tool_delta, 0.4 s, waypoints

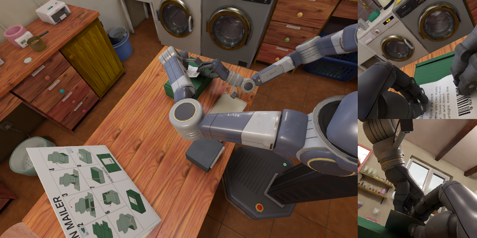R 41 621 616, -90 32 29, -25 -94 24, 0, tips 14 41 124, 22 52 125, 7 51 126, -10 43 56, -22 42 51. L -33 632 652, 3 99 14, -20 14 -97, 0, tips 15 -44 124, 24 -52 125, 6 -51 125, -10 -41 61, -22 -40 55. Base. Camera 1550, -9 87 49, 99 10 0

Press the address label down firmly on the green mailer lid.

R500501501500500500500t500501499i500500500m500499499r499500501l501499501 L500501504500500500500t503476489i497512495m499512494r500500496l501499497 B500500500
